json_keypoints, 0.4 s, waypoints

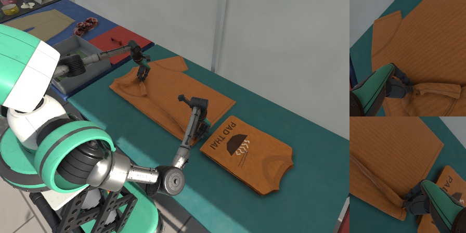R 500 -243 30, -51 0 -86, 86 -1 -51, 0, tips 16 43 124, 22 56 127, 5 50 125, -12 47 122, -28 49 109. L 606 256 33, -50 1 -87, -87 -1 50, 0, tips 14 -41 125, 22 -51 126, 8 -51 126, -12 -47 122, -28 -49 109. Base. Camera 19 -607 902, 45 45 -77, 67 -74 -5
{"right": {"points": [560.2, -242.5, 133.6, 490.9, -242.9, 35.1, 508.2, -243.1, 25.0], "thumb": [16.5, 42.6, 124.1], "index": [22.0, 55.6, 127.1], "middle": [5.0, 49.8, 125.1], "ring": [-12.4, 47.3, 122.0], "little": [-28.0, 49.2, 109.2]}, "left": {"points": [665.6, 255.2, 137.2, 597.1, 255.9, 38.2, 614.4, 256.0, 28.3], "thumb": [14.5, -41.1, 124.6], "index": [21.9, -51.3, 126.0], "middle": [8.2, -51.3, 125.6], "ring": [-12.4, -47.3, 121.9], "little": [-28.0, -49.1, 109.2]}, "base": [0.0, 0.0, 0.000]}

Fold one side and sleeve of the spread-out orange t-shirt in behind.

{"right": {"points": [564.9, -243.1, 132.2, 495.7, -243.6, 33.7, 512.9, -243.7, 23.6], "thumb": [21.3, 83.7, 97.5], "index": [18.5, 25.7, 112.4], "middle": [5.0, 38.4, 118.3], "little": [-27.7, 49.4, 109.1]}, "left": {"points": [671.7, 256.1, 135.7, 603.1, 256.8, 36.7, 620.4, 256.9, 26.7], "thumb": [22.0, -84.9, 97.6], "index": [18.2, -24.2, 112.0], "middle": [4.9, -38.8, 118.3], "ring": [-12.4, -47.6, 121.9], "little": [-27.9, -49.8, 109.2]}}
